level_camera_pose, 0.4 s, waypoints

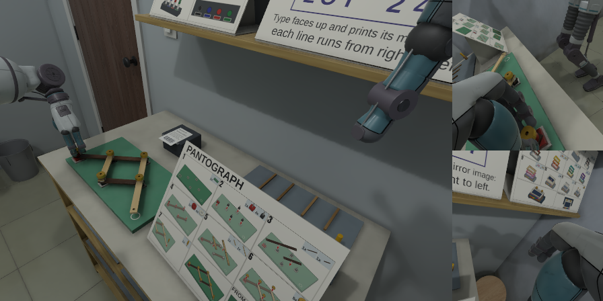R 192 87 174, 0 100 -1, 100 0 7, 119, tips 21 -14 152, 30 130 154, 6 130 155. L -523 544 734, 1 100 1, -72 0 70, 16, tips 22 -39 152, 33 -77 154, 8 -76 154. Base. Camera 609, 3 58 81, 100 -6 0
R548522294500600499600500507119t500500500i500500500m500500500 L369636433501600501428500570016t500500500i500500500m500500500 B500500500

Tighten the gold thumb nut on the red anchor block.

R548522293 L369636434500600500474500597002t498490497i499506498m500505498
